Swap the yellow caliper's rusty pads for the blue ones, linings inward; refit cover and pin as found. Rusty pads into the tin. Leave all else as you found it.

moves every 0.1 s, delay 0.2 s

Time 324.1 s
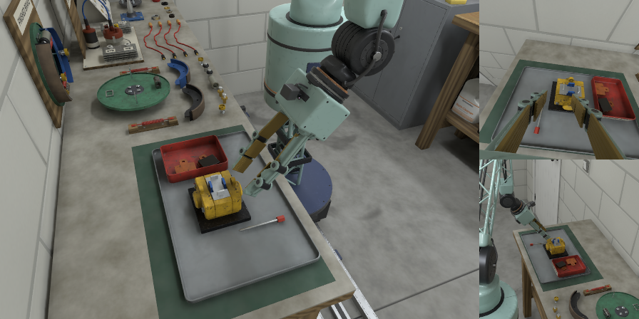C542 R504623372441578480468500595067e556442412

R535527490500501498500
R525525493
R512520495
R504515497
R499508499
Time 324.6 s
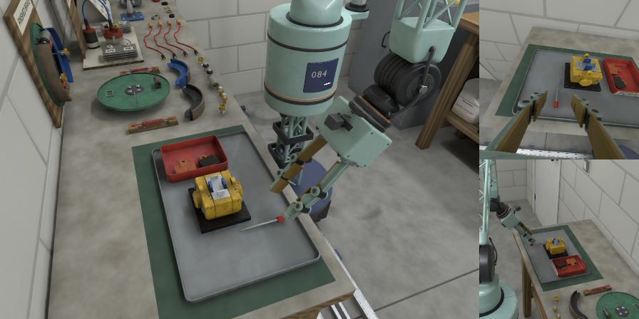C542 R524636367441579482470499596067e572453404

R499504499
hold
hold
hold
R498506499500500500470
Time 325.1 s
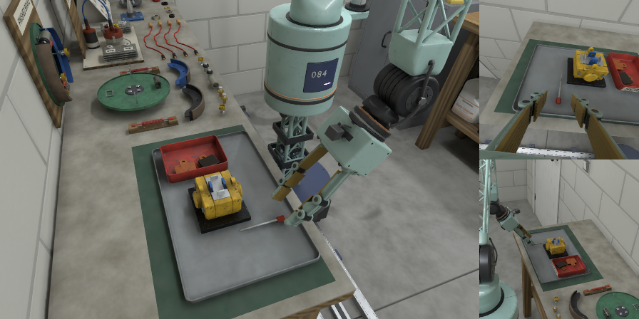C542 R525640366442579482470500595067e573457401

R496512499
R495516498
R496514499
R497509499
R498504499
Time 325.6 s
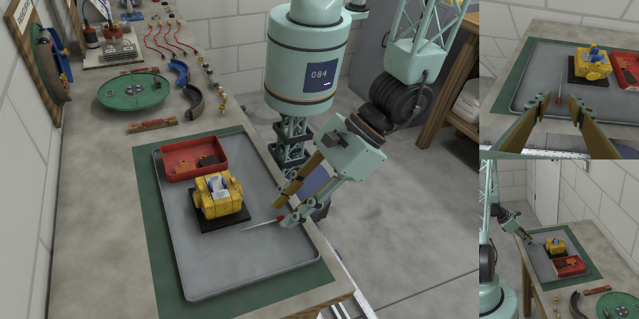C542 R523645366442579482470500595041e572460399

R499501500
hold
hold
hold
R500500500500500500463
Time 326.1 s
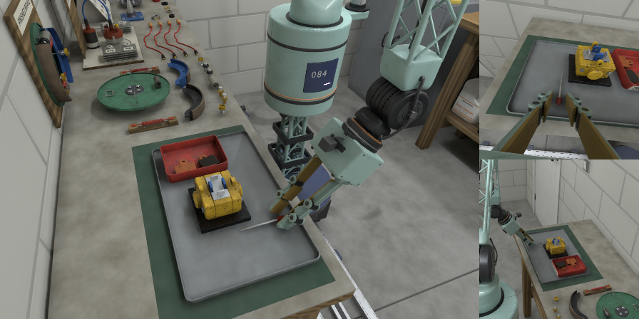C542 R523647365442579482470500595037e571463397

hold
hold
hold
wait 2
R500499500
R500494500
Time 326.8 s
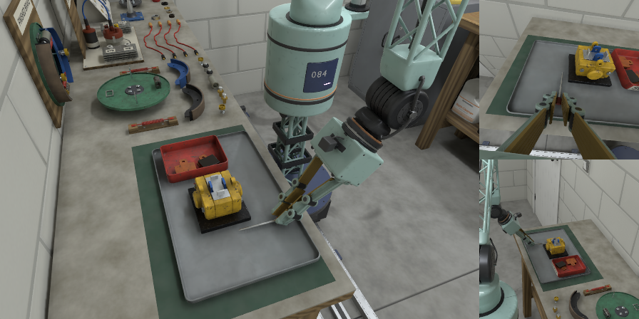C542 R523647365442579482470500595015e571463397

R500486500
R500471503
R501459508500499501500
R503455519500499502500
R505460529500499503500
